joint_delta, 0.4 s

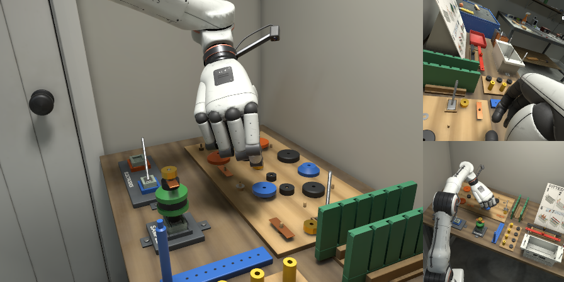R joints 10 34 79 -71 107 110, 612 -266 951, 11 -21 -97, -78 -63 5, 6, tips 24 47 155, 25 86 156, 8 61 105, -14 57 94, -31 56 85. Torso joints 453. Camera 155 -610 1228, 65 66 -38, 69 -72 -5

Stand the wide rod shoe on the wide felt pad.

R545583351471640486500t500500500i500500500m500500500r500500500l501500500
